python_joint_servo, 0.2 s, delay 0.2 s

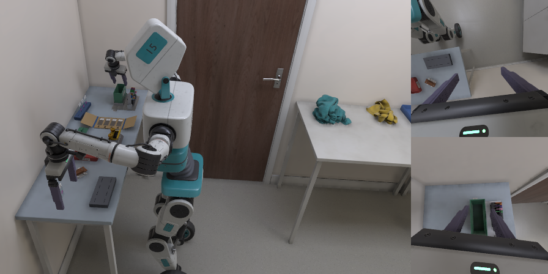R joints 112 74 -118 75 72 -87 -78, 439 -666 132, -4 -43 -90, -98 17 -4, 66. L joints 5 118 8 95 120 -99 8, 351 488 313, 0 0 -100, -1 100 0, 128. Torso joints 379. Base. Camera -109 1358 1262, -2 -80 -60, -100 -4 7
right.servo_j([1.946, 1.284, -2.068, 1.313, 1.256, -1.517, -1.356])
right.gripper.move(0.066)
left.servo_j([0.082, 2.064, 0.137, 1.655, 2.090, -1.733, 0.146])
left.gripper.move(0.128)
torso.move(0.379)
base.move(0.000, 0.000, 0.000)

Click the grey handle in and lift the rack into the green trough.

right.servo_j([1.957, 1.284, -2.029, 1.297, 1.303, -1.586, -1.203])
right.gripper.move(0.026)
left.servo_j([0.083, 2.064, 0.137, 1.655, 2.090, -1.733, 0.147])
